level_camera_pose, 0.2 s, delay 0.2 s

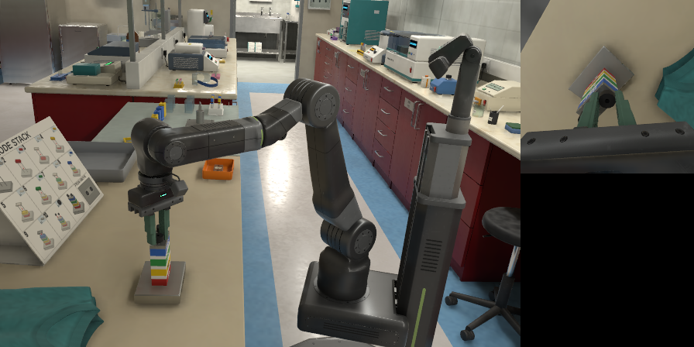R -203 516 907, 0 100 0, -65 0 -76, 23. Base. Camera 664, 2 37 93, 100 -4 0
R449629477500600500435500424023 B500500500

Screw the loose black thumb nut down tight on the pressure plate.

R449629477500600500401500510018
